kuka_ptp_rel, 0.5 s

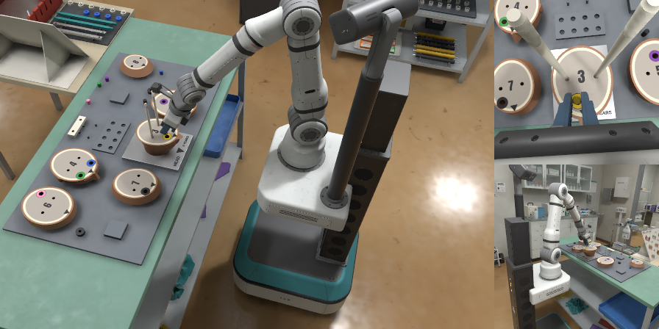R joints -20 5 131 -25 20 41, 495 123 143, 45 1 -89, 1 -100 0, 13. Torso joints 415. Base. Camera 4 1051 1293, 14 -59 -79, -96 -26 3

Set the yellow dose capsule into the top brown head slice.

PTP_REL {A1 -0.45, A2 0.85, A3 0.71, A4 -3.22, A5 -0.90, A6 3.45}
GRIP(9.8)
